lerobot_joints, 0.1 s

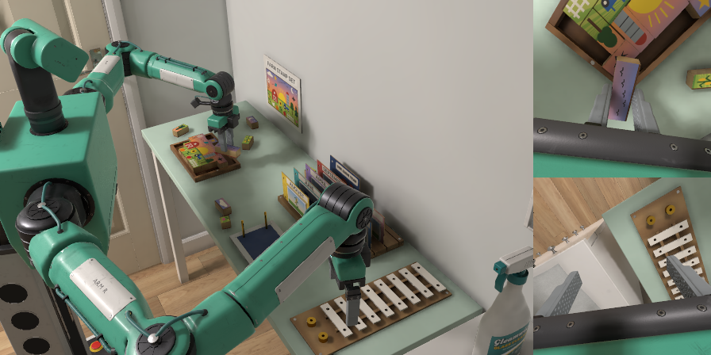R joints 90 60 -78 94 -89 102 -146, 601 -399 221, 0 0 -100, 0 100 0, 110. L joints 78 82 -85 122 85 -85 0, 444 426 89, 1 0 -100, 63 78 1, 26. Torso joints 567. Base. Camera 393 -1112 1004, 9 82 -57, 99 -15 -6
{"right_j1.pos": 90.0, "right_j2.pos": 59.9, "right_j3.pos": -77.6, "right_j4.pos": 94.1, "right_j5.pos": -89.1, "right_j6.pos": 102.3, "right_j7.pos": -145.8, "right_grip.pos": 100, "left_j1.pos": 77.8, "left_j2.pos": 82.3, "left_j3.pos": -84.8, "left_j4.pos": 121.6, "left_j5.pos": 84.5, "left_j6.pos": -84.6, "left_j7.pos": 0.4, "left_grip.pos": 24, "t1.pos": 566.5, "forward.pos": 0.0, "left.pos": 0.0, "turn_left.pos": 0.0}

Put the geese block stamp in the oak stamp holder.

{"right_j1.pos": 90.0, "right_j2.pos": 59.9, "right_j3.pos": -77.6, "right_j4.pos": 94.0, "right_j5.pos": -89.1, "right_j6.pos": 102.3, "right_j7.pos": -145.8, "right_grip.pos": 100, "left_j1.pos": 76.6, "left_j2.pos": 88.4, "left_j3.pos": -84.2, "left_j4.pos": 118.6, "left_j5.pos": 85.5, "left_j6.pos": -83.4, "left_j7.pos": -30.1, "left_grip.pos": 15, "t1.pos": 566.5, "forward.pos": 0.0, "left.pos": 0.1, "turn_left.pos": 0.0}
